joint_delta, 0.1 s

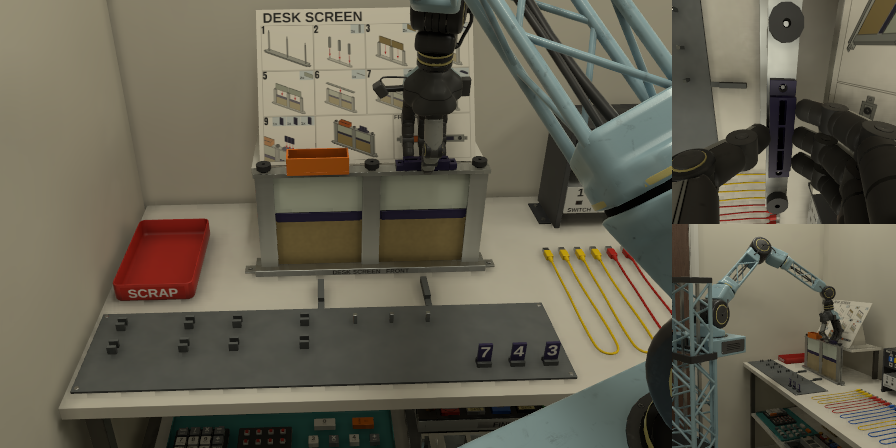R joints -14 47 -43 92 39 49 -17, 792 -201 243, 11 -6 -99, 89 -43 13, 19, tips 0 -25 176, 30 19 176, 0 17 179, -30 19 177. Torso joints 568. Base. Camera -116 449 761, 76 -39 -52, -46 -89 -1

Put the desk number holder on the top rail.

R500500500500500500500485t500504498i500498499m500494498r500499499
